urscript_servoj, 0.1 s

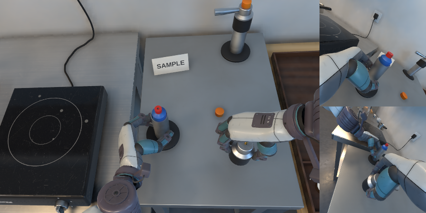R joints 129 25 -81 101 87 -64 14, 714 148 96, 0 0 -100, 44 90 0, 44, tips 21 22 153, 30 87 154, 6 86 154. L joints -15 106 37 118 17 -30 157, 803 348 54, 57 -65 -50, -76 -65 -1, 37, tips 22 -28 153, 30 -85 155, 6 -86 155. Torso joints 281. Camera 488 292 703, 51 7 -86, -1 -100 -9
servoj([2.2569, 0.4319, -1.4086, 1.7567, 1.5118, -1.1128, 0.2407]) # right
rq_move(160) # right
set_thumb([0.021, 0.022, 0.153]) # right
set_index([0.030, 0.087, 0.154]) # right
set_middle([0.006, 0.086, 0.154]) # right
servoj([-0.2569, 1.8545, 0.6382, 2.0680, 0.2999, -0.5218, 2.7335]) # left
rq_move(176) # left
set_thumb([0.022, -0.028, 0.153]) # left
set_index([0.030, -0.085, 0.155]) # left
set_middle([0.006, -0.086, 0.155]) # left
set_torso([0.281])

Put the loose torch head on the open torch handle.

servoj([2.3021, 0.3419, -1.3899, 1.6510, 1.5261, -1.1490, 0.2656]) # right
rq_move(191) # right
set_thumb([0.023, 0.053, 0.146]) # right
set_index([0.029, 0.067, 0.149]) # right
set_middle([0.006, 0.075, 0.150]) # right
servoj([-0.2620, 1.8560, 0.6402, 2.0666, 0.2966, -0.5199, 2.7389]) # left
rq_move(208) # left
set_thumb([0.026, -0.058, 0.145]) # left
set_index([0.030, -0.066, 0.149]) # left
set_middle([0.006, -0.075, 0.151]) # left
set_torso([0.283])
